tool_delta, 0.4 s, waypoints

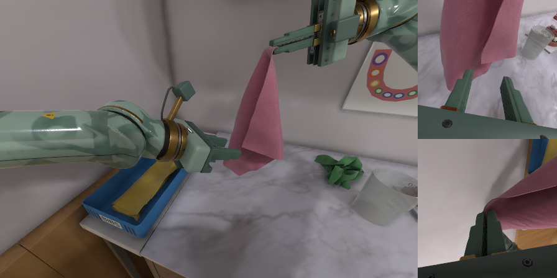R 132 5 347, -96 26 -6, 25 97 2, 3. L 41 195 274, 78 43 46, 50 3 -87, 39. Base. Head -25 32. Camera 425, 0 53 85, 100 0 0

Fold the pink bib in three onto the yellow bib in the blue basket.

R492502495500488497501 L513504500480497508500 B500500500
